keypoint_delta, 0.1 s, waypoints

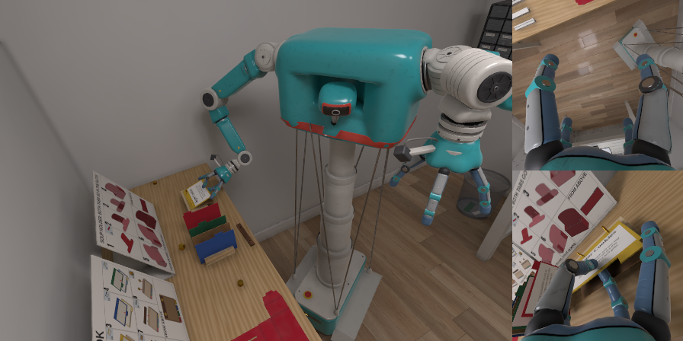R -306 779 966, -83 35 -43, 32 94 14, 4, tips 0 -8 122, 78 0 121, 0 9 122, -80 0 120. L 291 379 396, 0 100 0, -80 0 59, 126, tips 0 73 123, 73 0 123, 0 -73 123, -73 0 123. Base. Camera 851, -6 59 80, 99 11 0

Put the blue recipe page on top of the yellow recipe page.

R501501500501504502498495500t500500500i500500500m500500500r501500500 L500500500 B500500500
